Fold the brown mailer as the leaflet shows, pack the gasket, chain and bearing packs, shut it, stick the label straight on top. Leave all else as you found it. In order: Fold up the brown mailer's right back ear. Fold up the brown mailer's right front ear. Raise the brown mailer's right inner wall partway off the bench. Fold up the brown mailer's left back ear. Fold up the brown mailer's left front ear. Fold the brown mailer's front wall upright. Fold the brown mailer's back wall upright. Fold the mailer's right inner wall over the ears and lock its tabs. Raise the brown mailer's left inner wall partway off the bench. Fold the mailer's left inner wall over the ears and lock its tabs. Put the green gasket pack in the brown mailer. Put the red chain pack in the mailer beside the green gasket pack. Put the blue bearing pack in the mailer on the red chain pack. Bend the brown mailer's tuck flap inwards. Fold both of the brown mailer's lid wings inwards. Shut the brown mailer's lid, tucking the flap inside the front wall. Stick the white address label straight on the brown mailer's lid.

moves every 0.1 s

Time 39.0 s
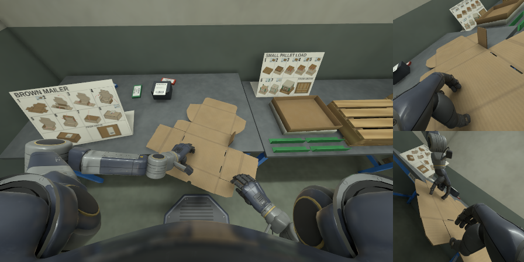C557 R545655276469582549456442569031t515524624i521570625m504570625r488571622l472572609e535595182 L491658310520598500464508407061t515491625i524415625m507416625r491460566l479461559e395590286 E500557

R507471502500499500500 L502512512e507494513
R509472511500497501500 L502512519496498502500e509494515
R510479523501495501500 L502512525496496501500m500480503
R511489533501493502500 L501512527497494501500m499477503
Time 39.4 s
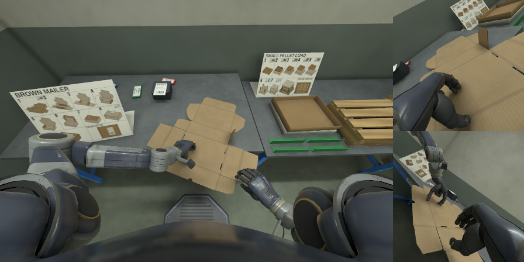C557 R548645279467581548454442567031t515524624i521570625m504570625r488571622l472572609e540596182 L492658315520598499465506407059t515493625i524415625m507422625r491460566l479461559e397588290 E500557

R510496538501492502500 L501512527498492501500t499497500m499476503
R509498540502492502500 L500512526498490501500m499477502
R509499540502492502500 L500513525498488501500t499492500m498482500
R509499540502492501500e527535539 L500513524499488501500t499492500e513512505
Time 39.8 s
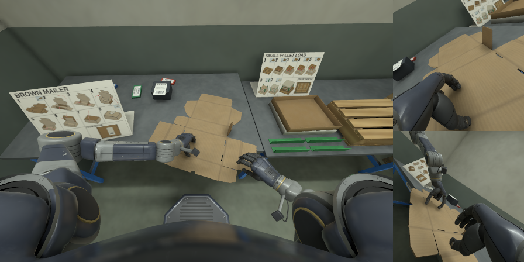C557 R552642296458579545447438558031t515524624i521570625m504570625r488571622l472572609e554614195 L494658325520598500478504403070t515496624i524415625m508409627r491460566l479461559e401591293 E500557

R509499540502492501500 L499513522499489501500m497489500
R509499539502492502500 L499512521499490501500t500488500m497494500
R509499538502493502500 L499512519500490500500t500486500m497498500
R507500531501494501500 L498512515500492500500t501485500m498500501
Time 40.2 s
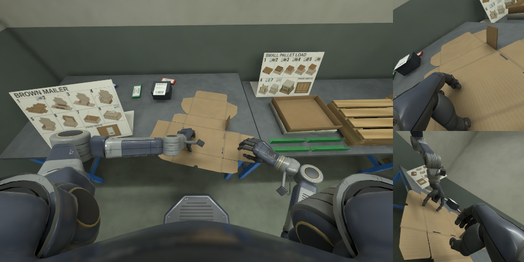C557 R555641311451576542443435550031t515524624i521570625m504570625r488571622l472572609e559627217 L494658332520598501490503401074t513498624i524415625m507403626r491460566l479461559e405593295 E500557

R505501523501495500500 L498512511500494501500t502484500m498502501
R504503518501496500500 L498512509500495501500m498504501
R503504517501497500500e465506561 L498512509500495500500m498503501
R502513515500498501500e470501552 L497512506t503485500m498502501
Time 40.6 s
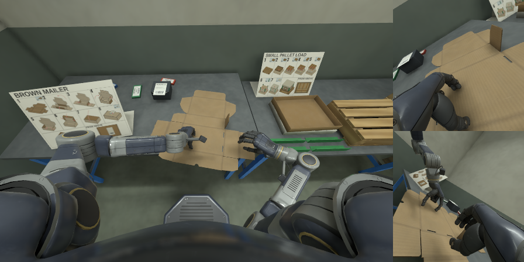C557 R557642321446574540440433544031t515524624i521570625m504570625r488571622l472572609e549632241 L495658336520598503497503400067t513495624i524415625m506411625r491460566l479461559e407595295 E500557

R501526511 L496512502m498501501
R501524505 L496512500t504484500m498501501
R501510501500500499500
R501502500 Lt504484500m498502501
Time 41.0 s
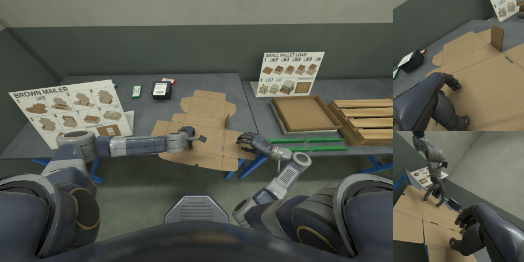C557 R557650323445574539440433543031t515524624i521570625m504570625r488571622l472572609e546632247 L495658335520598503498503400066t514494624i524415625m507411625r491460566l479461559e407595295 E500557

Lm498503501
Lt504484500m497504501
Lt504484500m497505501
Lt504484500m497505501
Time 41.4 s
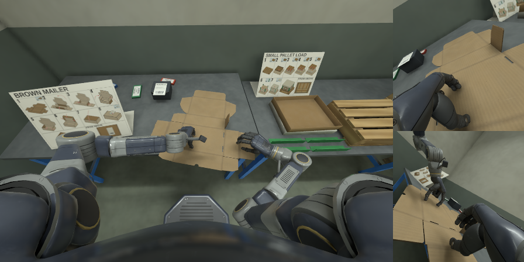C557 R558650323446574539440433543031t515524624i521570625m504570625r488571622l472572609e546632247 L495658335520598503497503400063t515491624i524415625m506412626r491460566l479461559e407595295 E500557

L497512501500497501500t503485500m498505501
R499500501 Lm498506501
Lt502487500
Lt502488500
R500500500 L497513500m498506500
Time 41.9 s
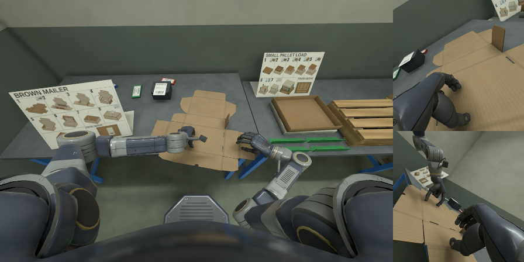C557 R557650323446574539440433543031t515524624i521570625m504570625r488571622l472572609e546632247 L495658336519598503498504400061t516490625i524415625m506413626r491460566l479461559e408595295 E500557

L497513501t502489500
L496512506500494500500m498506500
L495512511500490501500t501490500e508509500
L494512513501489501500t501488500e509508501
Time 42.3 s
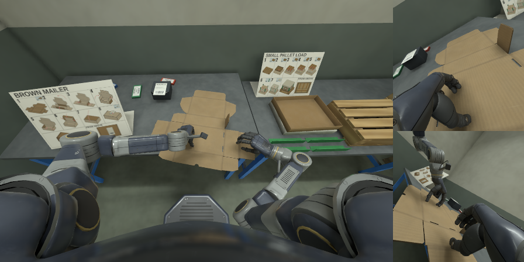C557 R557650323446574539440433543031t515524624i521570625m504570625r488571622l472572609e546632247 L494658338519598503506502400061t516494625i524415625m506421625r491460566l479461559e409596295 E500557

L494511513501490501500m499499501
L494511513501491501500m499495501
L495511511502493501500t500483499m499492501
Lt500482499m500489502
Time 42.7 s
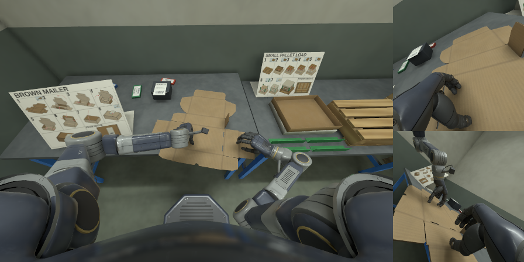C557 R557650323446574539440433543031t515524624i521570625m504570625r488571622l472572609e546632247 L493658342519598505515502401061t516494625i524415625m505421624r491460566l479461559e411597296 E500557

Lt499482498m500489502
Lt499483499m500490502
Lm500489502
Lt498487499m501489502
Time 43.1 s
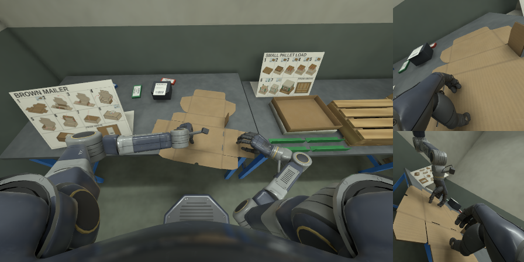C557 R557650323446574539440433543031t515524624i521570625m504570625r488571622l472572609e546632247 L493658342519598505516502401058t517489624i524415625m505418624r491460566l479461559e412598296 E500557

Lt498488499m501489502
R500502499 Lm501489502
R499503492499503498500e524500457 L497511502t497491500
R499502486498505496500e540495431 Lt497492500m501490502
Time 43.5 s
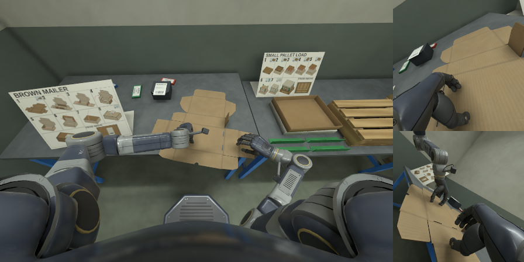C557 R558650322448575540440434545031t515524624i521570625m504570625r488571622l472572609e550632239 L494658341519598506516503401057t517487624i524415625m506415625r491460566l479461559e412598296 E500557

R498501482497506497500e536488436 Lt497493500
R497501482497506498500e522486450 Lt496494500
R495507481497507497500 Lt496495500m500493502
R494513479497508496500 Lt496496500
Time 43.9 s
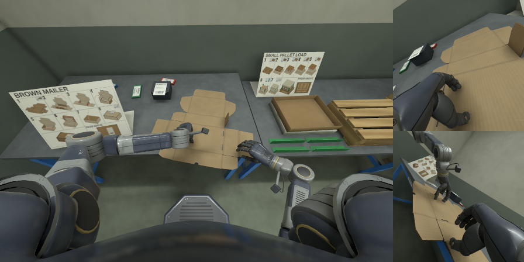C557 R556653312457580541441441555031t515524624i521570625m504570625r488571622l472572609e561626215 L493658342519598506516503401059t516488624i524415625m507413625r491460566l479461559e411598296 E500557

R493519482497506497500 Lt496497500
R491524490 Lt496497500
R488520499 Lt495498500m500494501
R485510503500500500500 Lt495499500
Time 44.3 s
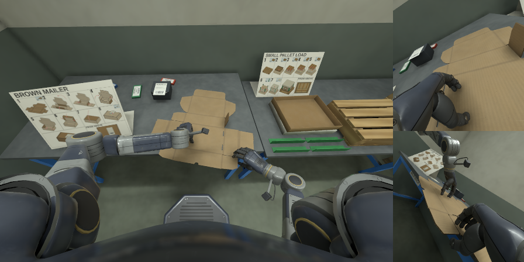C557 R552661308460582541442442558031t515524624i521570625m504570625r488571622l472572609e560622207 L493658342519598507516504401059t516488624i524415625m507413626r491460566l479461559e412598296 E500557

R485498504 Lt495500500
R488488503
R491481502 Lt495501500m500494501
R491477502t500501500
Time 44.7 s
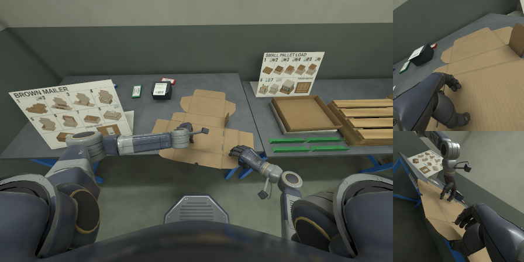C557 R547655309460582541442443558033t515522624i521570625m504570625r488571622l472572609e560621205 L493658342519598507516504401060t516489624i524415625m507414626r491460566l479461559e412598296 E500557

R486475503 Lt494502500m499495501
R479474504e506495494
R470477506t501502500 Lt494502500
R461483508 Lt494503500
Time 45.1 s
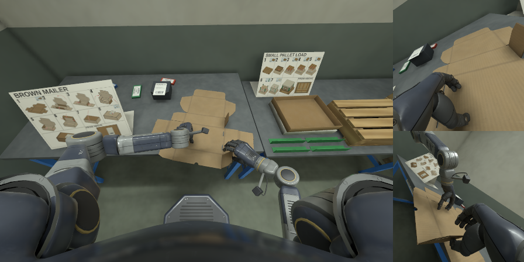C557 R537644311460582541442443558032t514523624i521570625m504570625r488571622l472572609e562619202 L493658342519598507516504401060t515489624i524415625m506414626r491460566l479461559e411598296 E500557

R457494509t501503500
R458507508 Lt494504500
R466516507 Lm500495501
R477522505 Lt494504500
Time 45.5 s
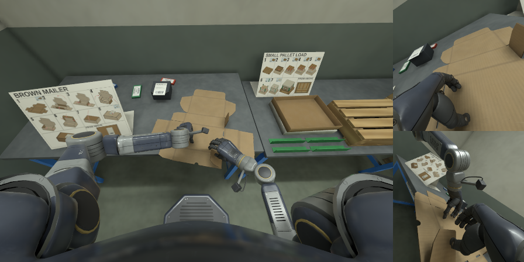C557 R521648314460582541442443558031t515524625i521570625m504570625r488571622l472572609e564620204 L493658342519598507516503401060t515490624i524415625m506414626r491460566l479461559e412598296 E500557

R487523503t501501500 Lt494505500
R493520501
R500505500
R504487499t501498500 Lt493505500
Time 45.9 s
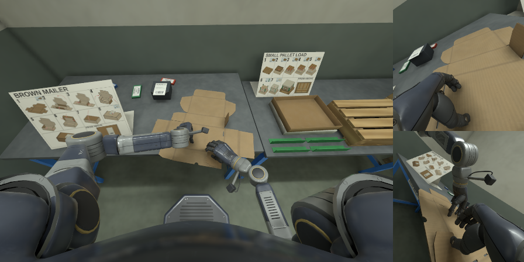C557 R519653314460582541442443558028t515527624i521570625m504570625r488570622l472572609e564620205 L493658342519598506516503401061t515490625i524415625m506414626r491460566l479461559e412598296 E500557

R512475499t501497500
R521473497t501497500 Lt493506499m500495500
R520480495498497497500t500498500 Lt493506499
R515491495494492493500t499499500
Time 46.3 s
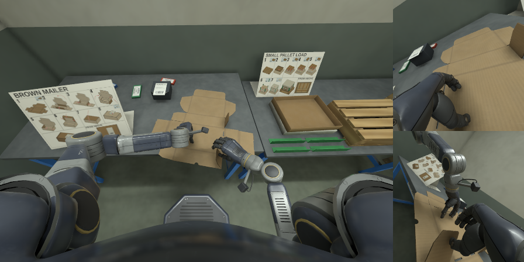C557 R526643312461584538438446557031t516524624i521570625m504570625r488571622l472572609e563620204 L493658343519598506517503401062t515491624i524415625m506412625r491460566l479461559e412598296 E500557

R511498496492489490500
R510500496491488489500m500499500r500499500l500499500 Lm500498501
R508501494494489488500t500503500i500499500e501511523 Lt493506500
R505502494499490487500t500507499i500497500m500498500r500499500l500499500e504505512 Lm500499501
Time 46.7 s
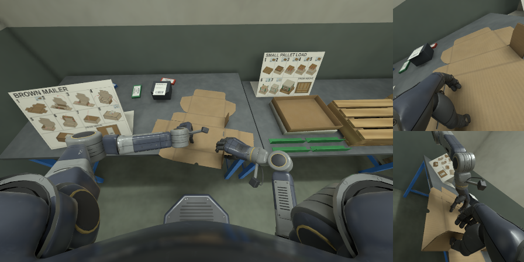C558 R531643309471593523421463550029t515525624i521570625m504569625r488570622l472572609e563625213 L493658342519598506517503401063t515492625i524415625m506413625r491460566l479461559e412597296 E500557

R503504494504490486500t500502500i500499500m500499500e505501504
R502505493506491486500t500507498i500496499m500497499r500499500l500499500
R502505493506491486500t500500501i500499500m500499500
R501505493506490486500t500497501i500501500 Lt492506499m500499501
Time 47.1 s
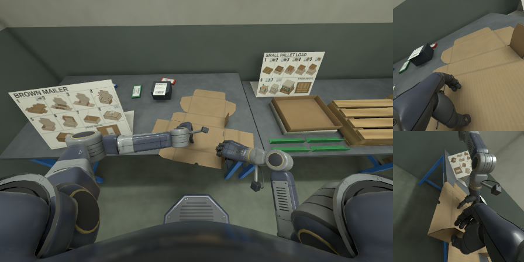C558 R533646307488595528409478535023t515529624i521567625m504567625r488569622l472571609e566625214 L493658343519598506517503401063t516492625i524415625m506413625r491460566l479461559e412597296 E500557

R501504493506490486500t500499500i500501500r500499500l500498500
R501505493506491486500t500499500m500499500
R501504495505493489500t500499500i500499500l500499500 Lm500499500
hold
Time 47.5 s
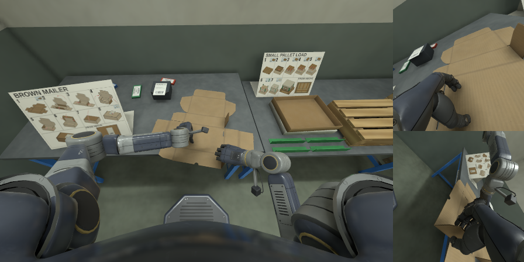C558 R534647304501594535403493523024t515527624i521567625m504567625r488568622l472569609e570623212 L493658343519598506517503401063t515492625i524415625m506413625r491460566l479461559e412598296 E500557

Lt492505498
hold
Lm499500501
hold
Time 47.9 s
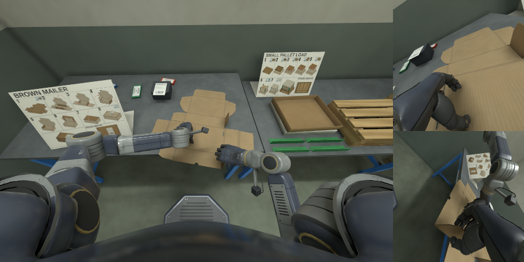C558 R534647304501594535403493523025t515527624i521567625m504567625r488568622l472569609e570623212 L493658343519598507517503401064t515493623i524415625m506413625r491460566l479461559e412598296 E500557

Lm499501501
R499500499 Lt492504500
hold
R499500499 Lm500501501
Lt491504500
hold
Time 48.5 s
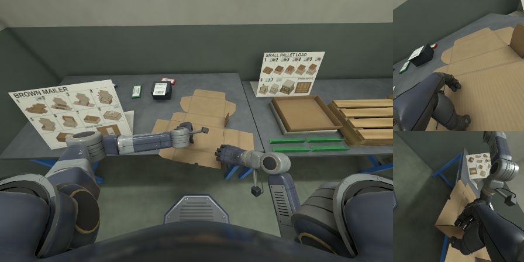C558 R534647304501594535403493523025t515527624i521567625m504567625r488568622l472569609e570623212 L493658343519598507517504401063t515493624i524415625m506414625r491460566l479461559e412598296 E500557

Rt500502500i500497500m500498500r500497500l500498500
Rt500504499i500499500m500499500 Lt491504500
Rt501514497i500494499m500496499l500498500 Lm500502501
Rt500503500i500499500m500499500 Lm500502500
Rt501509498i500495499m500497499 Lt491504499
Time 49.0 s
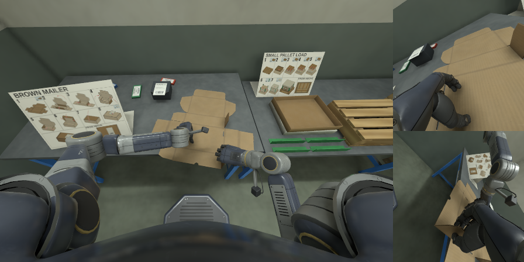C558 R534647304501594535403493523012t516536623i521563624m504564625r488565621l472567609e570623212 L493658343519598506517503401063t515492625i524415625m506414626r491460566l479461559e412598296 E500557

Rt499494502i500502501m500501501
Rt499496502i500499501m500498501r500497500l500497500 Lt491503499
Rt500499500i500500501m500499500
R499500499t500502500i500497500m500496500r500497500l500496500
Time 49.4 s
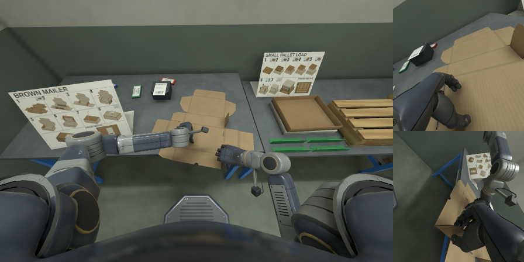C558 R534647304501594535403493523014t515533624i521562625m504562625r488563622l472565609e570623212 L493658343519598506517503401063t515492625i524415625m506414625r491460566l479461559e412598296 E500557

Rt501505499i500497499m500498499r500497500
Rt501512497i500494498m500497499
Rt500501500i500498500m500499500
Rt500505498i500496499m500498499r500497500l500497500 Lm500503500
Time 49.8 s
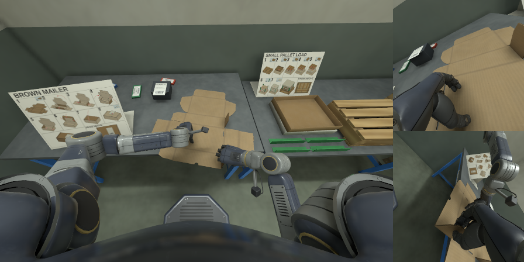C558 R534647304501594535403493523002t516541622i521558624m504559625r488560622l472562609e570623212 L493658343519598506517503401063t515492625i524415625m506414625r491460566l479461559e412598296 E500557

Rt501513494i500491497m500495498l500496500
Rt503523489i499487495m500492497r500495500l500495500
R500499499i499488495r500496498 Lm499503500
Ri499488495r500495498 L497508496t490502498
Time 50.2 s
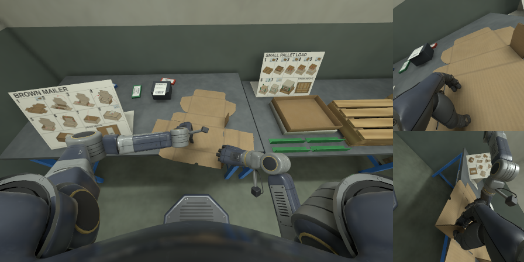C558 R534647304501594535403493523000t516543622i520555624m504556624r488557622l472557609e570623211 L493658343519598506517503401063t515492625i524415625m506414625r491460566l479461559e412597296 E500557

Rt503521490i500487495m500494498l501498500 L497493496
R499499501 L498480500501501501500
R501499506500498500500t503522490m500493498l500498500 L501481511501503500500t504499500m500499500e498488507
R504500510500496500500i498487494l500498500 L503493519501505500500t508498501e500487509
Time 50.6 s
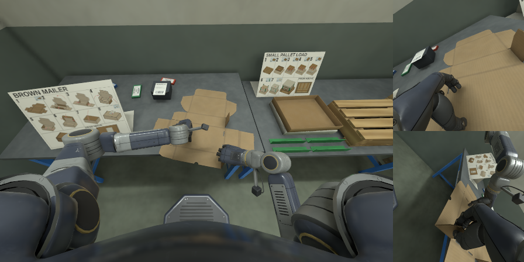C558 R534647305501594535403493521000t516543622i522555624m504556624r487556621l472556609e570624213 L493652344518598506515503401063t507494623i524415625m506417625r491460566l479461559e411595297 E500557

R505500513500495500500 L504499524501506500500t508498501m501498500
R505500513500494500500 L503499525500506500500t504499501
R505500513500494500500 L502499524500506500500
R505500513501495500500 L502501523501506499500e504491508
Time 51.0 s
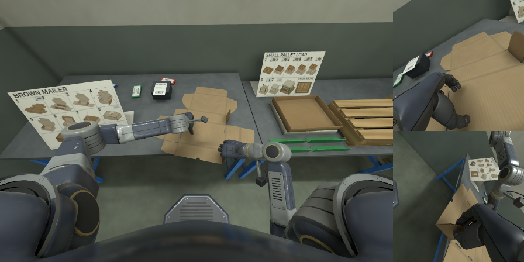C558 R536647310497594535401492513000t516543622i520556624m503555625r487555621l472554609e563629223 L494652354518598504505503400062t515492624i524415625m507415625r491460566l479461559e412591300 E500557

R505500513501495500500i500485494m501493497 L502506519501505499500e505495506
R504500512500495499500 L502509514500504500500
R502500507 L501506507
R501500501
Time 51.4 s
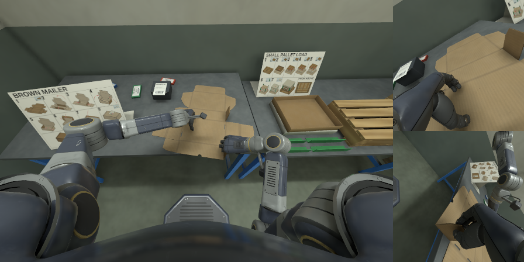C558 R538647315495594535400493506000t516543622i520556625m504555625r487555621l472554609e556631232 L495655361519598503499503400062t515492624i524415625m507415625r491460566l479461559e414589302 E500557

R501500498500500500500
hold
R499500498 L500500499500501500500
R495500495 L501501500500503500500
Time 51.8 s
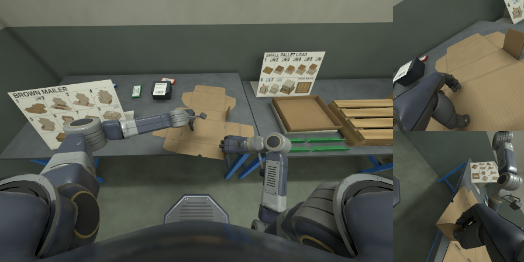C558 R538647315495594535400493506000t516543622i520556625m504555625r488555621l472554609e556631232 L495655361519598503499503400062t515492624i524415625m507415625r491460566l479461559e414589302 E500557

R491500492 L501501500501505500500
R490500490t502521489i500484493m501493496r500499500 L501500499501506500500
R491500490 L500500499500506500500
R491500490 L500501499500506500500
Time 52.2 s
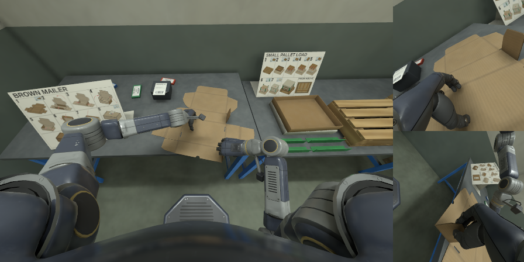C558 R534647312495594535400493506000t516544622i521556625m505555624r487555621l472554609e561630227 L496656361519598502490504401062t515492624i524415625m507415625r491460566l479461559e413588302 E500557

R491500491 L501503499500506500500
R495500494 L501508499
L501512499
Rt500521490 L500509498
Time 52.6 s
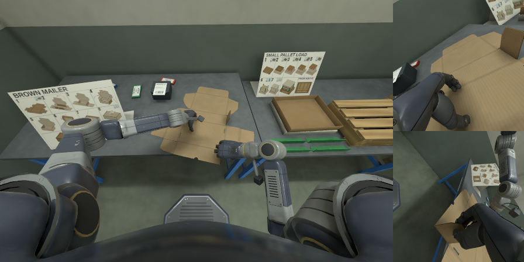C558 R532647309496594535400493506000t517544622i522556625m505555624r487555621l472554609e564629224 L496658362519598501485504401063t514493624i524415625m507415625r491460566l479461559e413589302 E500557

hold
Lt501499500
hold
R501500500
R505500504 L500507498501497500500t501499501m499500501e503505499
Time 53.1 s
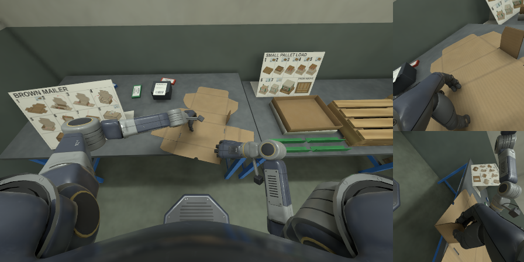C558 R532647310495594535400493506000t516544622i522556625m505555624r487555621l472554609e563629224 L496658362519598500485503401063t515492624i524415625m507414625r491460566l479461559e413589302 E500557

R509500508 L500507499501494500500
R512500510 L500506499501493500500
R513500510 L500507498500492500500
R512501510 L500507497500492500500
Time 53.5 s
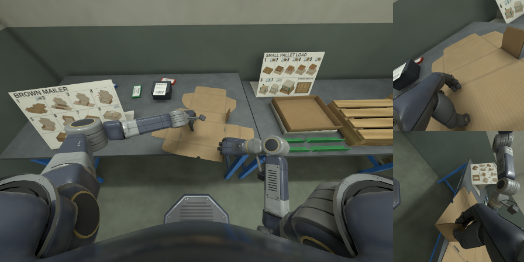C558 R536647313495594535400492506000t516544622i522556625m505555624r487555621l472554609e559631229 L496658362519598502493503400061t515491624i524415625m506414626r491460566l479461559e415590302 E500557

R511501511 L500506497501493500500
R511501511 L500506497501493500500m499502500
R511501512 L500507497500492500500t500504500
R511501512 L500507498500492500500
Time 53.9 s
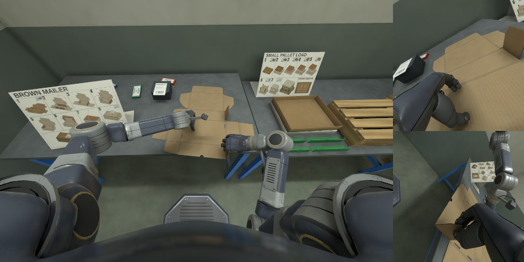C558 R540647317495594535400492506000t516543622i522555625m505555624r487556622l472554609e553632237 L496658362519598504503504400058t516488625i524415625m506414626r491460566l479461559e417593302 E500557

R510501511 L501506497500494500500t500507500
R506501507 L501506497500496501500
Rm500492496r501497499l501498499 Lt499508500
R501501501 Lt499509500m500501499
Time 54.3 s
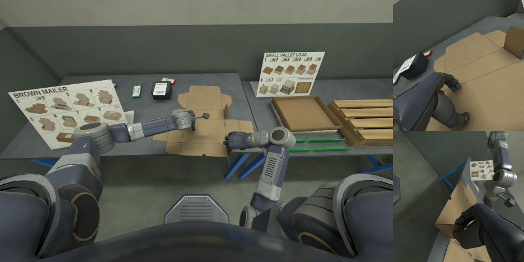C558 R544647320495594535400492505000t516543622i522555625m505556624r487556622l472554609e550632241 L496658362518598505511503401058t516488624i524415625m506414625r491460566l479461559e418594302 E500557

Lt500510500
Lm501500500
Lt499511500
R501501502 Lt499512500
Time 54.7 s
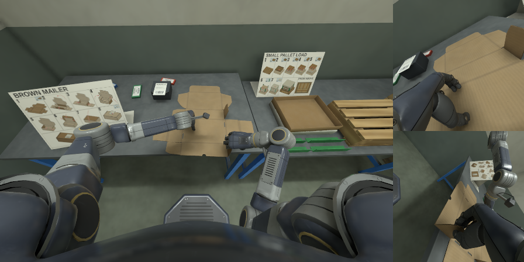C558 R544647320495594534400493506000t516543622i522555625m505555624r488556622l473553609e549632241 L496658362518598505511503401059t516488624i524415625m507415625r491460566l479461559e418594302 E500557

R504501505m500491495l500501500 L501506496501498500500e502502500
R506501508 L501506496501496500500t499513499
R506501509 L500507497500495500500
R505501508t500514494i499491496m500495497r500498499l500499500 L500507497500496500500
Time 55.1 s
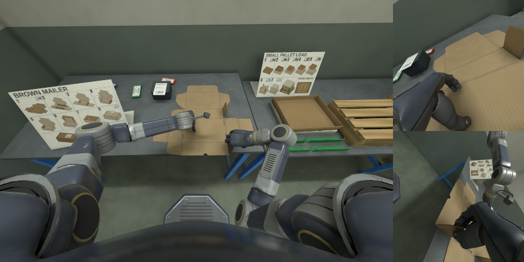C558 R546647323495594535400493506000t516542623i522554624m505555624r488556622l473554609e547632246 L496658362519598506516503401067t516496624i524415625m507415625r491460566l479461559e419594302 E500557

Rt500503499i500499500m500499500r500499500l500499500 L501508497t499505499
R501500502t500499500i500502500m500501500r500501500l500501500 L501510497t499503500
R500500501t500498500i500503500m500503500r500503500l500503500 L501512496t499501500
R500500501t500501500i500501500m500501500r500501500l500501500 L501514496t499500501m499499501
